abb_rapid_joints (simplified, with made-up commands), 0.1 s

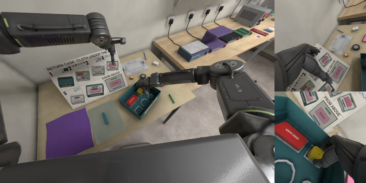R joints 77 35 -115 92 49 -26 40, 522 -82 852, -1 0 -100, 72 70 -1, 22, tips 13 16 104, 13 62 105, 5 38 53, -9 36 47, -18 35 43. L joints 111 29 -109 101 69 -68 79, 572 64 1128, 0 0 -100, -100 0 0, 81, tips 13 10 103, 18 -89 104, 3 -90 105, -11 -90 102, -24 -88 86. Torso joints 803. Base. Camera 125 -9 1459, 54 -7 -84, -12 -99 0
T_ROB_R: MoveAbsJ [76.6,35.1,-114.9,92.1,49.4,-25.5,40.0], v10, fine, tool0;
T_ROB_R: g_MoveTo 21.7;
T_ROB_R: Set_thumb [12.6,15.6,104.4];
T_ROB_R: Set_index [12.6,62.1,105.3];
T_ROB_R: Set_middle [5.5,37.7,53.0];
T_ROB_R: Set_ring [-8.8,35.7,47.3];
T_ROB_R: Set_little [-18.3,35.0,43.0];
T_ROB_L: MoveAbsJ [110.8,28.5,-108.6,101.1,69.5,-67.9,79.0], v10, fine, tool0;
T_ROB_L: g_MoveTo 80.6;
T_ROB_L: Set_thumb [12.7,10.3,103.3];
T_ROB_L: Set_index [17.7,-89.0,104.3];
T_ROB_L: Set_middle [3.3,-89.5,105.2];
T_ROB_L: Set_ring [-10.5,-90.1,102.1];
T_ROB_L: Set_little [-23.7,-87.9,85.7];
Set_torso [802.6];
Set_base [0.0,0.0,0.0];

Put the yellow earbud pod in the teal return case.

T_ROB_R: MoveAbsJ [75.8,34.8,-114.8,91.3,48.9,-25.2,40.0], v40, fine, tool0;
T_ROB_R: g_MoveTo 6.8;
T_ROB_R: Set_thumb [14.6,38.7,98.5];
T_ROB_R: Set_index [15.8,39.7,99.3];
T_ROB_R: Set_middle [5.5,37.7,52.9];
T_ROB_R: Set_ring [-8.9,35.9,47.0];
T_ROB_R: Set_little [-18.0,35.0,43.1];
T_ROB_L: MoveAbsJ [110.8,28.4,-108.6,100.9,69.5,-67.8,78.9], v10, fine, tool0;
